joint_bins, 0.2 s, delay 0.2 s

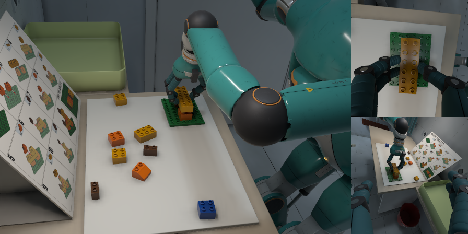R joints -5 60 87 121 -43 88 -145, 291 -392 302, 56 73 -38, 81 -40 42, 126, tips 0 -75 146, 12 74 147, -12 74 147. L joints 113 30 -68 101 -94 78 -88, 422 -133 65, 0 -31 -95, -100 5 -2, 26, tips 0 21 145, 12 -22 147, -12 -22 147. Torso joints 356. Base. Camera 695 657 586, -25 -78 -58, -96 26 6

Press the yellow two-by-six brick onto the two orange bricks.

128 128 128 128 128 128 128 255 128 128 128 128 128 128 128 128 128 129 125 126 126 126 129 131 22 128 128 128 128 128 128 128 128 128 128 128 128 128
